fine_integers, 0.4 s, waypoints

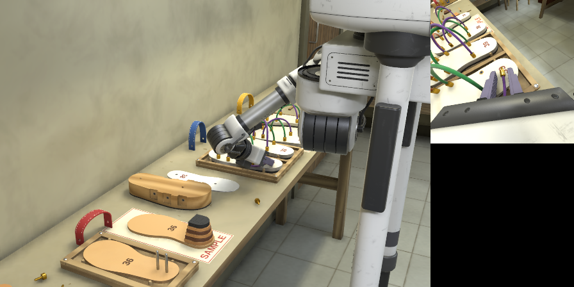R 514 -394 45, -30 -79 -53, -94 35 -1, 24. Base. Camera 20 924 659, 42 -83 -37, -89 -45 0
51355,-39436,4484,12569,-18258,7037,2356,0,0,0

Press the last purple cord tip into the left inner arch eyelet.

51437,-39234,4491,12609,-18289,7007,2357,-2,13,1
